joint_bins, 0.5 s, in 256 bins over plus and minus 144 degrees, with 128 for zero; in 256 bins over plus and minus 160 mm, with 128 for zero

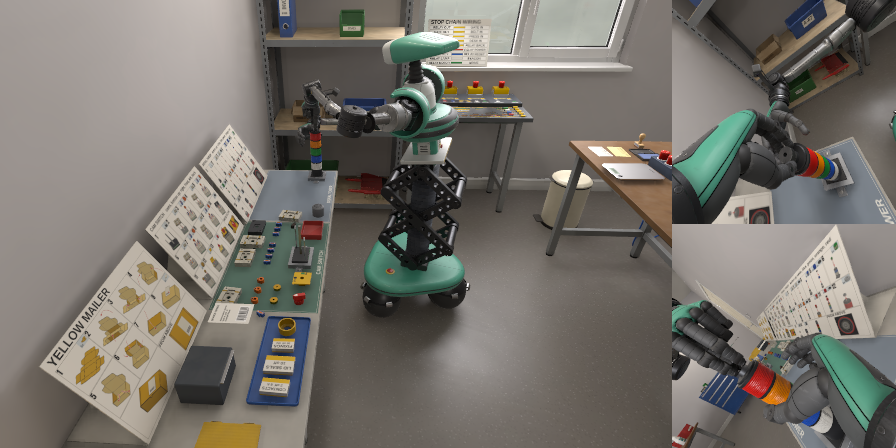R joints 54 7 -40 61 118 -68 5, 501 130 196, -72 70 -2, 70 72 0, 71, tips 15 4 125, 21 90 125, 4 90 125, -12 91 121, -28 92 108. L joints 120 67 -99 114 112 -61 -19, 466 163 264, 1 1 -100, -45 89 1, 17, tips 15 -31 124, 24 -62 125, 6 -62 126, -10 -40 57, -21 -41 52. Torso joints 218. Base. Camera -273 1862 942, 30 -78 -55, -94 -35 -1

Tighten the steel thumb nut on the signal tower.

128 128 128 128 128 128 128 190 128 128 128 128 128 128 128 128 128 128 128 128 128 128 128 120 111 134 105 143 98 75 6 128 132 128 128 126 128 128 126 128 128 127 128 128 128 128 129 128 128 128
